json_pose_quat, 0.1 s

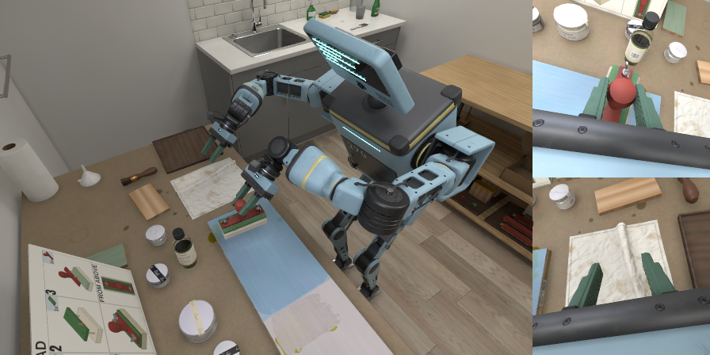R 581 -364 122, 75 5 -66, 7 -100 0, 54. L 627 -11 180, 77 2 -64, 4 -100 2, 34. Base. Camera 853 553 845, -36 -64 -68, -85 53 -4
{"right": {"position": [0.581, -0.364, 0.122], "rotation": [0.016, -0.910, -0.029, -0.414], "gripper": 0.054}, "left": {"position": [0.627, -0.011, 0.180], "rotation": [0.002, -0.905, -0.022, -0.424], "gripper": 0.034}, "base": [0.000, 0.000, 0.000]}

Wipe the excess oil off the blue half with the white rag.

{"right": {"position": [0.572, -0.370, 0.089], "rotation": [0.008, -0.912, -0.010, -0.410]}, "left": {"position": [0.620, 0.040, 0.195], "rotation": [-0.009, -0.906, 0.007, -0.424], "gripper": 0.000}}
